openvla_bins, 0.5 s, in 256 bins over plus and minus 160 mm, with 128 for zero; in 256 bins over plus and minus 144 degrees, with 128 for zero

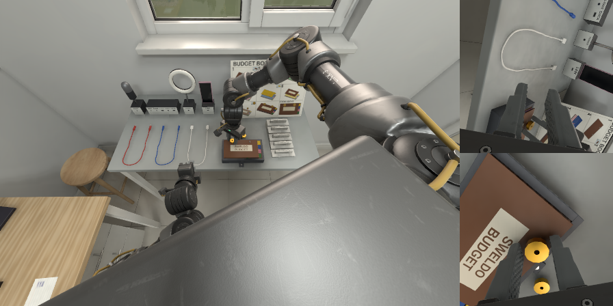R 13 -64 812, 0 50 86, -80 -52 30, 31. L -157 54 662, -7 -41 91, -8 -91 -41, 21. Base. Camera 728, 0 -51 -86

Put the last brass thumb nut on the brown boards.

128 128 128 128 125 123 71 128 128 128 128 128 128 49 128 128 128
